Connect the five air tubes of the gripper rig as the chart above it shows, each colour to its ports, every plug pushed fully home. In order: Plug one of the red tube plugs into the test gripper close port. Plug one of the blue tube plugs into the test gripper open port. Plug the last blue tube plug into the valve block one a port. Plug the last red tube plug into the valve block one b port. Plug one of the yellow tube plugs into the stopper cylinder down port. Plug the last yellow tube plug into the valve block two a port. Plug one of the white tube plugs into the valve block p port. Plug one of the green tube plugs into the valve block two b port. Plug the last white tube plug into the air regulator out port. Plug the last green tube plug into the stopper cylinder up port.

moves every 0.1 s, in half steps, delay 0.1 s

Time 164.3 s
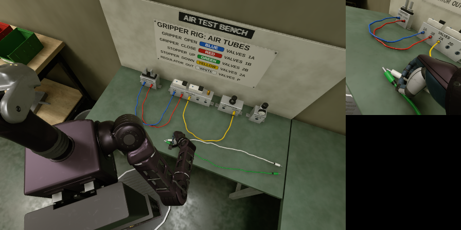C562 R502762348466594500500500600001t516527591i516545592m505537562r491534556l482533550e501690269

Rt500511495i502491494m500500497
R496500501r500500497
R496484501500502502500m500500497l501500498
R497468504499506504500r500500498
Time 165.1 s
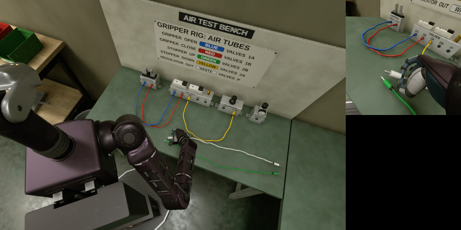C562 R502753349458591504514503599000t515528591i518544592m506537556r492534551l482533546e503687266

R524478521494534519500t501506498m500500498r500500498
R528484526494532519500m500501499r500501498l500501499
R531490528495532517500
R532494527495534515500
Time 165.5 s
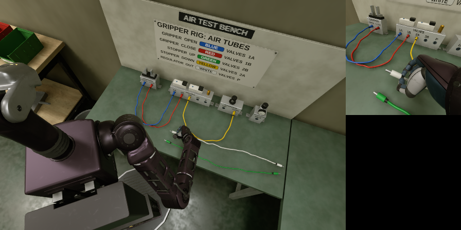C562 R508748354447584512537511592000t514528591i516545592m506537554r492534549l482534544e503687267

R532496527495534513500r500501500l500501500
R531496528495534513500
R533498529493536513500
R533500529491536513500
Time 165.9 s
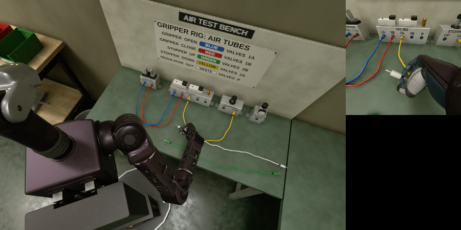C562 R515747360442578523557519580001t514528591i516545592m506538554r492535549l482535544e502690271

R531500528492536511500
R531500528492536511500
R531500528492536509500
R533500529492536509500
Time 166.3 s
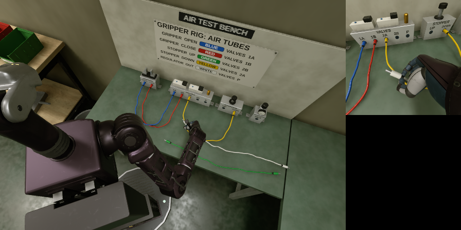C562 R522747366442575533574530561001t514528591i516545592m506538554r492535549l482535544e500694277

R533502529491536506500
R531502528489536506500
R529502528489536506500t501507497i501494496r500501499
R529500530487536504500i501493496l500500499
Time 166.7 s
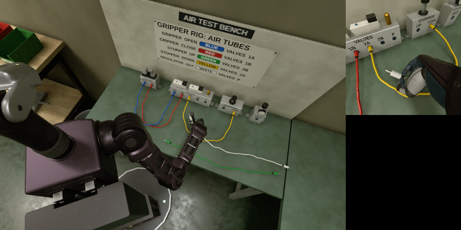C562 R530748372448574543585538537001t514528591i516545592m506538554r492535549l482535544e499698285

R530500532487536504500t501509496i501492495m500500499
R528502532487536504500i502491495
R527504530485534501500t502510495i502490494r499500499
R527504530484534501500t502511495
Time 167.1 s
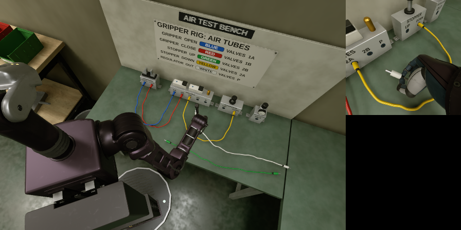C562 R537748379458577548590543510000t514528591i516544592m506538553r492536548l482535543e497702296

R524504531484534501500
R522506533484534501500
R519510536482534499500
R519512540482532499500
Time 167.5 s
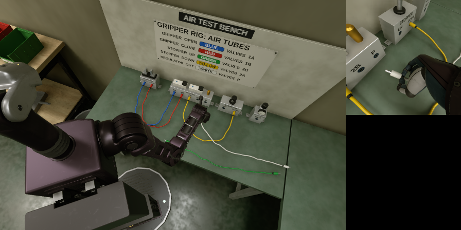C562 R543750386469582548588544482000t514529591i516544592m506538553r491536547l481535543e497702310

R515512538488522498500
R510512531492512498500
R504508519496506499500
Rt501509496i501491495
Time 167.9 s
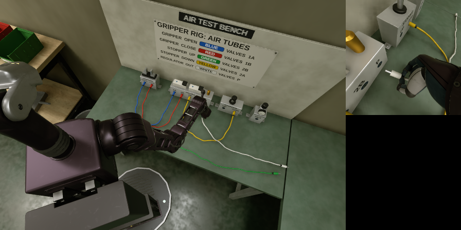C562 R546753393476586545585541466000t514529591i516544592m506538553r491536547l481535543e498700323

Rt501506497i501494496
R498498500t501505498i500495497
Rm500500501
Rr500500501
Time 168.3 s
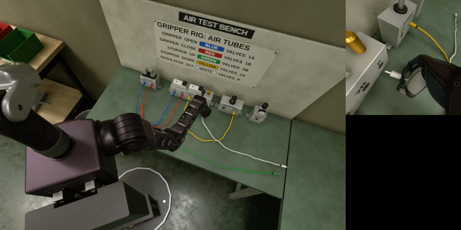C562 R547753393477586545585541466000t514528591i516545592m506538553r491536547l481535543e498699325

Rl501500501
R504502501498502502500
R511508504493506503500
R513510507491506502500
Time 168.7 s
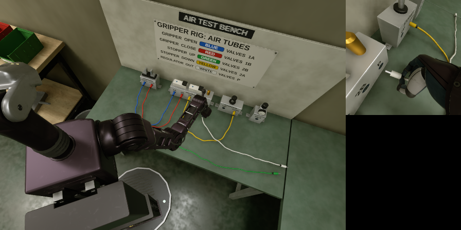C562 R548754394476587544584541464000t514528591i516545592m506538554r491536548l482535544e498699326

R510504510
R504500509498502502500
hold
R498498502500500500500
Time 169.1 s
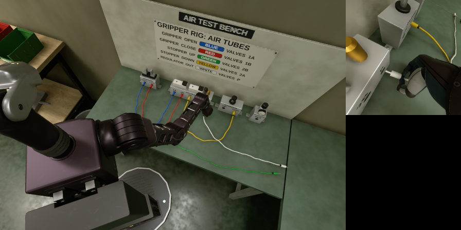C562 R550755395476588541582541461000t514528591i516545592m506538554r491536548l482535544e500696331

hold
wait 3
R498498498
R499498496
hold
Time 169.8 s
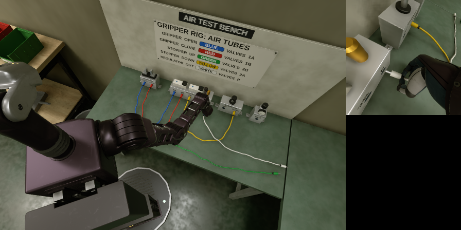C562 R550755395476588541582541461000t514528591i516545592m506538554r491536548l482535544e501696331

hold
hold
R495496503
R495494505
R495496505
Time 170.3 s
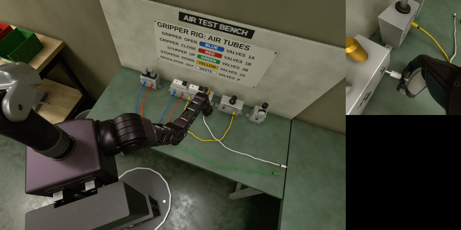C562 R550754396476588541582541461000t514528591i516545592m506538554r491536548l482535544e500696331

R499498504
R501498504
R501498506
R499498506
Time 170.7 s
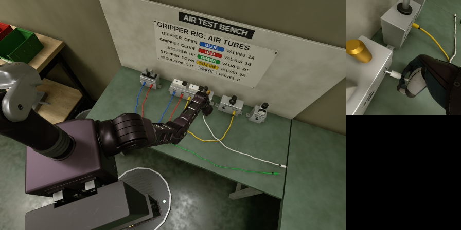C562 R550754397476588541582541461000t514528591i516545592m506538554r491536548l482535544e501696332

R498496508
R498494508
R497494507t502507497i502493496
R497494507t502508497i502492496r500500499
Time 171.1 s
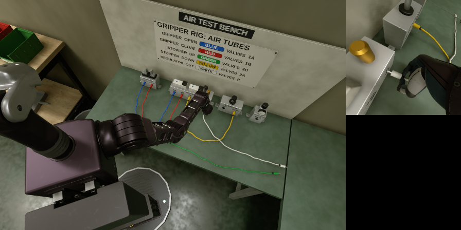C562 R550754398476588541582541461000t513528591i516545592m506538554r491536548l482535544e501695334

Rt502508496i501491495m500500499l500500499
Rt502509496i499490494
Rt501510495i498490493
Ri499489493
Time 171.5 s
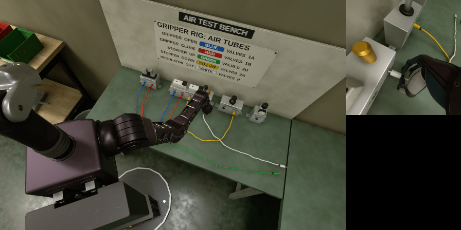C562 R549754398476588541582541460000t514529591i518545593m506538553r491536547l482535543e501695334

Ri501489493
hold
R499498504t502512494i502487491
R499498506t503513493i503486490
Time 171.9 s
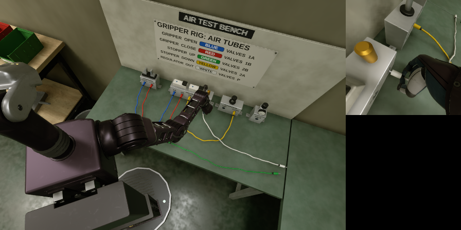C562 R549754399476588541582541461000t514529590i516545593m506538553r491536547l482535543e501695334

R500498510t503513493
R501498515
R503496517
R502496519
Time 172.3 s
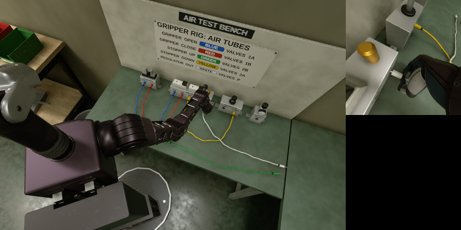C562 R550754399476588541582541460000t512530590i516545592m506538553r491536547l482535543e501694336

R502496521
R504496523
hold
R500496518
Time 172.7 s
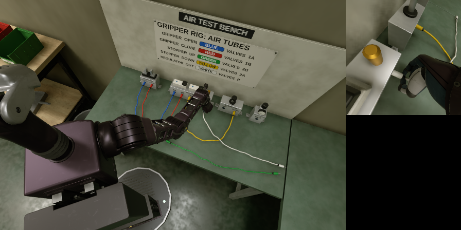C562 R550754401476588541582541460000t512530590i516545592m506538553r491536547l482535543e502693338

R502496519
hold
R502496513
R499498504
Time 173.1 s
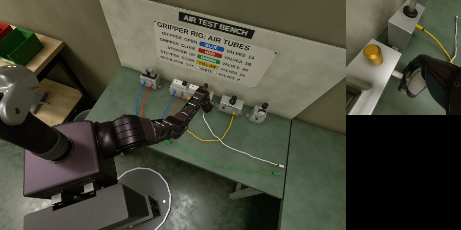C562 R550754401476588541582541460000t512530590i516545592m506538553r491536547l482535543e502692338

R496498497
R494498491
R494498491
R493500493
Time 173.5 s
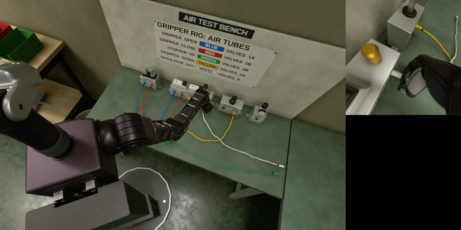C562 R550754400476588542582541461000t513530590i516545592m506538553r491536547l482535543e501694336

R493498493
hold
hold
R495500493
hold
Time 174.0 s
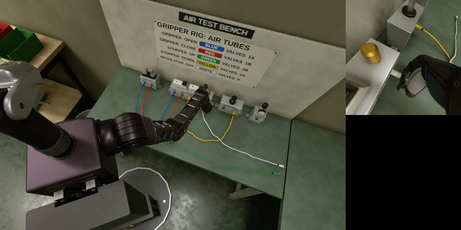C562 R550753400476588542582541461000t514530590i516545592m506538553r491536547l482535543e501695335

Rt502511494i503489492m500500501
Rt501505497i501497496m500500502r500499503l501499502
Rt500498500i499506499m500499505r500498507l501499504
Rt500495501i499509500m500499508r500499505l501498506
Rt499495501i499509500
